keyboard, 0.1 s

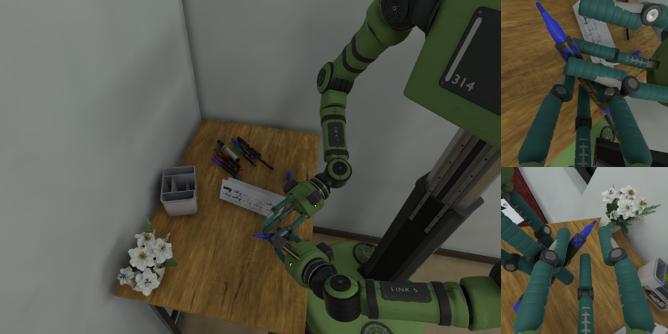R 40 626 373, -78 24 -58, -46 -85 27, 37. L 65 660 370, -43 45 78, 27 -76 59, 23. Camera 799, -1 73 68, 100 1 0

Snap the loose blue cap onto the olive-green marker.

R> d9 r5 w12 e1 l1 L> x22
